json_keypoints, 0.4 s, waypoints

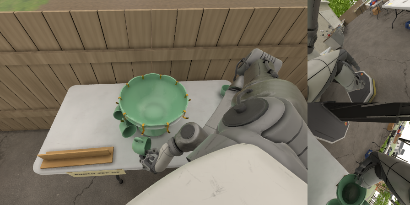R 294 -137 147, 79 33 -52, -56 74 -38, 0, tips 17 42 134, 26 56 135, 7 55 135, -12 47 60. L 484 299 353, 0 0 -100, 93 -37 0, 21, tips 14 -25 134, 16 -76 135, 7 -47 80, -11 -43 71. Base. Head -38 50. Camera 115 -47 727, 50 -39 -77, -61 -79 0
{"right": {"points": [199.9, -176.5, 208.9, 300.1, -144.1, 150.5, 288.9, -129.3, 142.9], "thumb": [17.2, 42.1, 133.7], "index": [25.9, 56.3, 135.2], "middle": [7.2, 55.1, 135.0], "ring": [-11.5, 46.8, 60.2]}, "left": {"points": [483.6, 298.9, 472.6, 502.8, 291.3, 352.7, 464.9, 306.3, 352.6], "thumb": [14.4, -24.8, 133.9], "index": [16.4, -76.4, 135.3], "middle": [7.0, -47.1, 80.2], "ring": [-10.8, -43.4, 70.9]}, "base": [0.0, 0.0, 0.000], "head": [-0.657, 0.878]}

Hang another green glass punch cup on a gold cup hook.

{"right": {"points": [203.7, -183.5, 205.8, 304.4, -149.9, 149.0, 293.3, -135.0, 141.7], "thumb": [15.2, 59.0, 127.8], "index": [23.4, 49.3, 132.7], "middle": [6.1, 46.7, 130.4], "ring": [-11.1, 46.2, 60.3]}, "left": {"points": [483.8, 299.0, 472.5, 502.8, 291.5, 352.6, 465.4, 306.3, 352.5], "thumb": [14.7, -24.0, 133.9], "index": [16.3, -76.1, 135.2], "middle": [6.9, -47.3, 80.3], "ring": [-10.8, -43.6, 70.8]}}
